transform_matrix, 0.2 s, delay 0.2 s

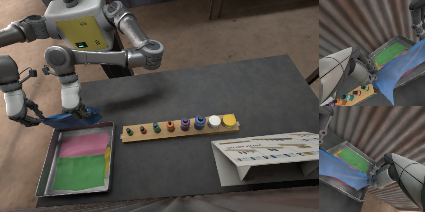R 662 -103 220, 2 0 -100, 100 -1 2, 0, tips 17 42 134, 25 57 135, 6 59 136, -11 51 132. L 662 89 220, 1 0 -100, -100 0 -1, 0, tips 16 -34 134, 24 -49 134, 8 -52 136, -11 -51 132. Base. Camera 983 454 759, -50 -7 -86, 8 99 -12
right matrix: 0.011 1.000 0.019 0.662 1.000 -0.011 -0.005 -0.103 -0.005 0.019 -1.000 0.220; gripper: 0.000; thumb: 0.017 0.042 0.134; index: 0.025 0.057 0.135; middle: 0.006 0.059 0.136; ring: -0.011 0.051 0.132
left matrix: -0.004 -1.000 0.015 0.662 -1.000 0.004 0.000 0.089 0.000 -0.015 -1.000 0.220; gripper: 0.000; thumb: 0.016 -0.034 0.134; index: 0.024 -0.049 0.134; middle: 0.008 -0.052 0.136; ring: -0.011 -0.051 0.132
base: 0.000 0.000 0.000

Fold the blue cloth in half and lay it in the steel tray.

right matrix: 0.011 1.000 0.019 0.661 1.000 -0.011 -0.008 -0.102 -0.007 0.019 -1.000 0.220; thumb: 0.019 0.058 0.128; index: 0.023 0.047 0.132; middle: 0.006 0.052 0.133
left thumb: 0.018 -0.053 0.128; index: 0.022 -0.042 0.131; middle: 0.006 -0.046 0.133
